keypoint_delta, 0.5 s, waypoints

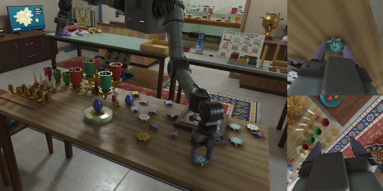R -581 309 1594, -26 95 -17, -47 3 88, 94. L 260 580 696, 0 100 0, -97 0 -25, 57. Base. Camera 605, 2 42 91, 100 -6 0

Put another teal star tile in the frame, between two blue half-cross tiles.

R500500500 L502466513504500495495501488 B500500500
